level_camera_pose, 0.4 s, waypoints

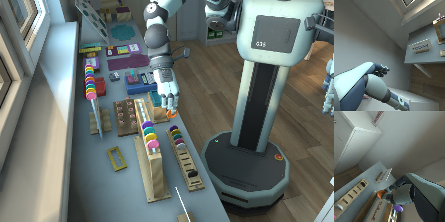R 2 433 560, 1 100 -6, 22 -6 -97, 0, tips 13 33 105, 13 46 106, 6 37 54, -8 35 49. L 340 323 448, 0 100 0, 39 0 92, 81, tips 13 10 103, 18 -89 104, 3 -89 105, -11 -90 102. Base. Camera 1395, -2 62 79, 100 3 0
R501608390501600494522494403000t500500500i500500500m500500500r500500500 L585581362500600500539500592081t500500500i500500500m500500500r500500500 B500500500

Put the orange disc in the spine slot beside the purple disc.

R484607388501600495522495403000t501509497i502491497
